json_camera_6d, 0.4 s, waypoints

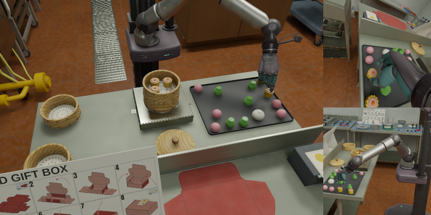R 479 -99 1071, 23 72 65, -30 69 -66, 30, tips 15 15 124, 15 78 125, 7 43 74, -10 40 66, -22 39 59. Base. Camera 775, 0 -69 -72
{"arm": {"position": [0.479, -0.099, 1.071], "rotation": [0.926, 0.048, -0.373, -0.301, 0.689, -0.659], "gripper": 0.030, "thumb": [0.015, 0.015, 0.124], "index": [0.015, 0.078, 0.125], "middle": [0.007, 0.043, 0.074], "ring": [-0.010, 0.040, 0.066], "little": [-0.022, 0.039, 0.059]}, "base": [0.000, 0.000, 0.000]}

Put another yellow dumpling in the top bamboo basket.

{"arm": {"position": [0.480, -0.070, 1.101], "rotation": [0.926, 0.048, -0.373, -0.301, 0.689, -0.659], "gripper": 0.030, "thumb": [0.015, 0.015, 0.124], "index": [0.015, 0.078, 0.125], "middle": [0.007, 0.043, 0.074], "ring": [-0.010, 0.040, 0.066], "little": [-0.021, 0.039, 0.058]}, "base": [0.000, 0.000, 0.000]}
